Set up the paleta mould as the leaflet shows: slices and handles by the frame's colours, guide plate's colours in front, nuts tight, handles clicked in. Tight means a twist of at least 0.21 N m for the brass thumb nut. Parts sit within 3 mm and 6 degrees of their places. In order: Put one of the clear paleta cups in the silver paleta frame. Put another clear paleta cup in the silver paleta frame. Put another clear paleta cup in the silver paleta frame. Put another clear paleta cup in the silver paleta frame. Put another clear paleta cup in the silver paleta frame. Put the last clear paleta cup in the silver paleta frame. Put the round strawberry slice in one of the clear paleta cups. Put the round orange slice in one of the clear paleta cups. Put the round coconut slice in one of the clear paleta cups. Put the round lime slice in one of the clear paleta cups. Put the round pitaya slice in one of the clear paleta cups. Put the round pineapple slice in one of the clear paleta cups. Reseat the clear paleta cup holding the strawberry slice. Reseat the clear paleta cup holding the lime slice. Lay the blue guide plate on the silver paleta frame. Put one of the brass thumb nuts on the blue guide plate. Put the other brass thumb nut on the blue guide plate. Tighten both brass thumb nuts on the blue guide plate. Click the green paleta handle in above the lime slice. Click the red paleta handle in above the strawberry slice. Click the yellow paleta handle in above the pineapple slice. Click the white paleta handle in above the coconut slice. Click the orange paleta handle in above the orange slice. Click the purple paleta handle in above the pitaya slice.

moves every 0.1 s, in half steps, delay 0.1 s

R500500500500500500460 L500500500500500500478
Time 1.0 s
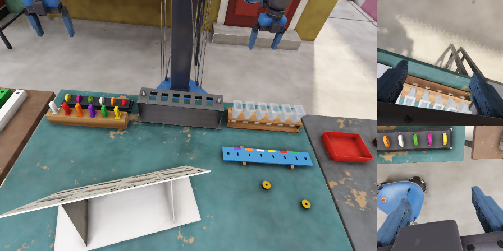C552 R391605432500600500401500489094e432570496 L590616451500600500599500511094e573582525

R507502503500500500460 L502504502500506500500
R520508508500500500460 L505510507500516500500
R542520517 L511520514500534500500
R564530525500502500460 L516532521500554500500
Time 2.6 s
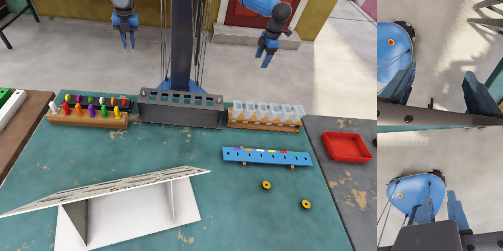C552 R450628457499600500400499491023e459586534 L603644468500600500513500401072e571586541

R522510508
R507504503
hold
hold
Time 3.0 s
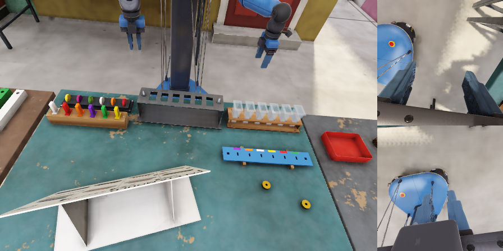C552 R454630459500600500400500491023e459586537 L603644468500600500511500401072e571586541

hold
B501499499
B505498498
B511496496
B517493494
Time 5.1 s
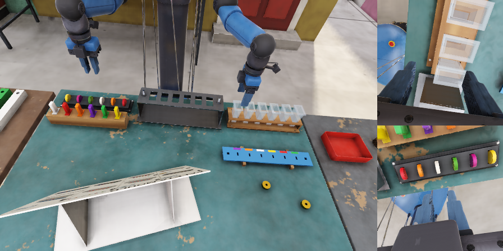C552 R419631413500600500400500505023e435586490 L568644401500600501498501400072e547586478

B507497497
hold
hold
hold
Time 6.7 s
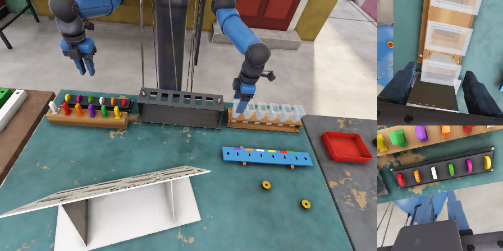C552 R417630410500600500400500506023e434586487 L565650397500600500496500400072e545586474

hold
L500498502498500500479
hold
hold
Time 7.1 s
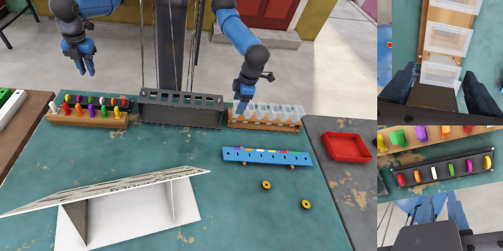C552 R417630410500600500400500506023e434586487 L565650398500600500496500400072e545586475

hold
hold
hold
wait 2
L500486500
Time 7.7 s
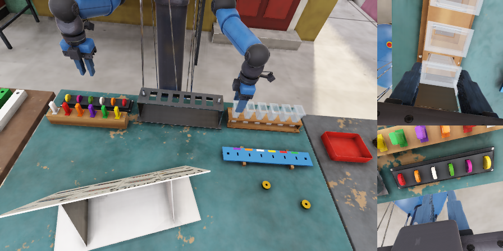C552 R417630410500600500400500506023e434586487 L565650397500600500496500400055e545586475

L500470500
L500444500
L498422500
L489416496502500500500
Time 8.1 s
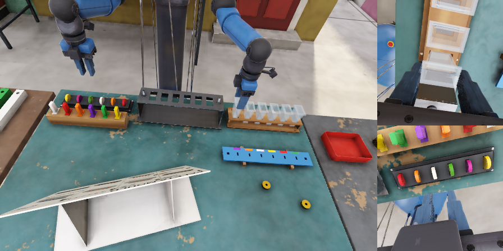C552 R417630410500600500400500506023e434586487 L565641397500600499496499400055e545586475

L478422492
L460440483
L440462475500502500500
L423480468500504500500
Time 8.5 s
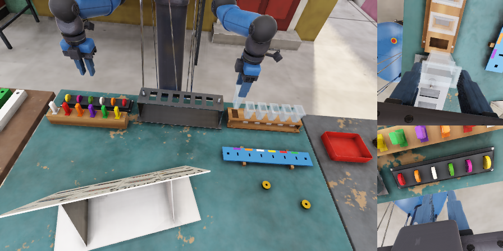C552 R417630411500600500400500506023e434586487 L558626395500600500496500400055e544585471

L411492468
L407498479500502502500
L403500494
L402500510
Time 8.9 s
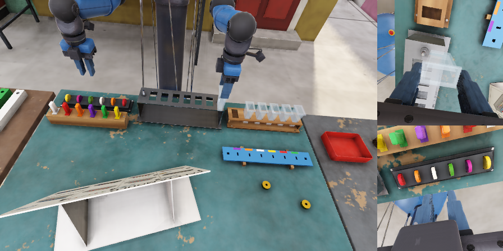C552 R417630410500600500400500506023e434586487 L538624389500600500493500400055e541584466

L402498522
L403498526
L405500528
L405500528
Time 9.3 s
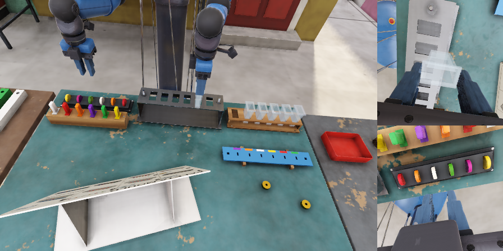C552 R417630410500600500400500506023e434586487 L519624392500600500493500400055e538585468

L403500526
L403500524
L405500526
L409500525
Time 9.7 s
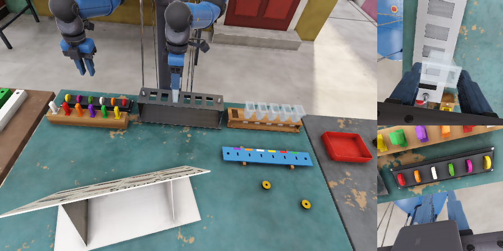C552 R417630410500600500400500506023e434586487 L495624399500600500493500400055e531584467

L417500524
L440498517
L463498509
L484500503
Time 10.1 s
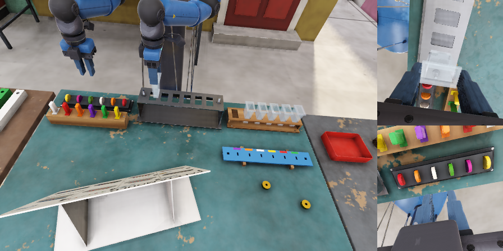C552 R417630410500600500400500506023e434586487 L479624403500600500493500400055e526583465

hold
hold
hold
L500508502
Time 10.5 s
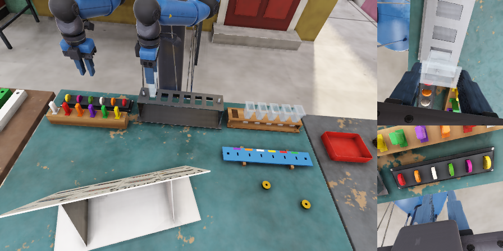C552 R417630410500600500400500506023e434586487 L478624403500600500493500400055e526583465

L500522500
L500536500
L500548500
L500552500
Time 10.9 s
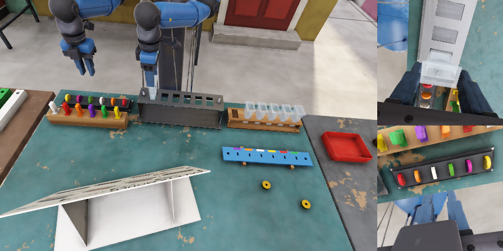C552 R417630410500600500400500506023e434586487 L478631403500600500493500400055e526583466

L500552500
L500552500
L500550500
L500538500
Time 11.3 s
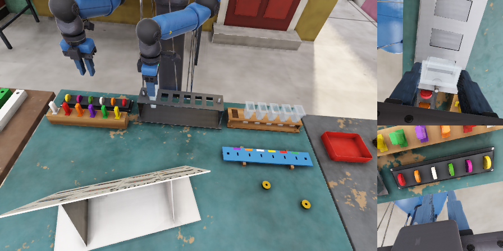C552 R417630410500600500400500506023e434586487 L478641403500600500493500400055e527583466

L500524500500502500517
L500512500
hold
hold
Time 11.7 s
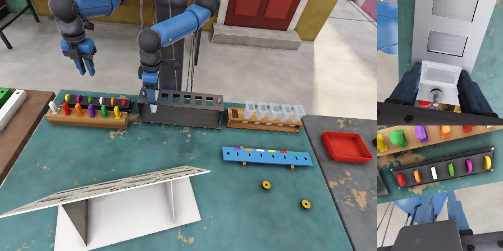C552 R417630410500600500400500506023e434586487 L478648403500600500493500400055e527583466

hold
hold
hold
hold
L502486500
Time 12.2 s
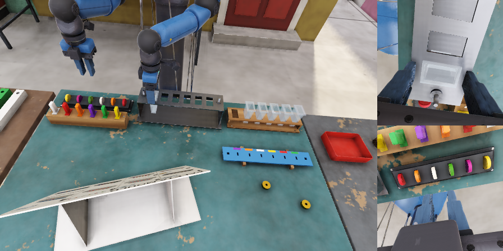C552 R417630410500600500400500506023e434586487 L478648403500600500493500400072e527583466

L506474501
L522476500
L542484498
L568492493500498500500
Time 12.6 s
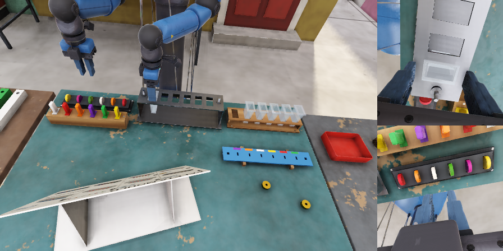C552 R417630410500600500400500506023e434586487 L480644403500600500493500400072e528583467

L590498493
L601502493
L602502493
L602502493
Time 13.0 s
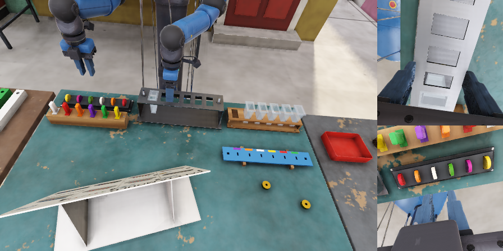C552 R417630410500600500400500506023e434586487 L501643401499600500493500400072e537586474

L602502491
L602502491500498498500
L604500493
L604500493
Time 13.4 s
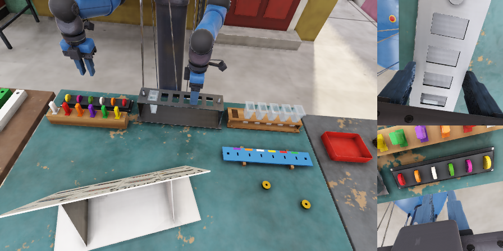C552 R417630410500600500400500506023e434586487 L524643400499600500494500400072e541586478

L604502491
L604502491
L604500491500498498500
L604500493
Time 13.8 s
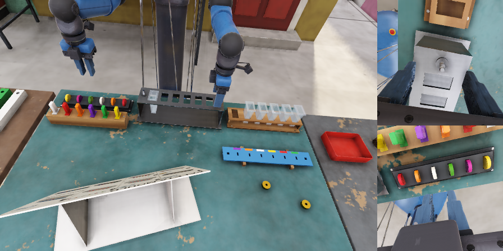C552 R417630410500600500400500506023e434586487 L547643398499600500494500400072e543586478

L602502491
L598502492
L592500493
L570500493
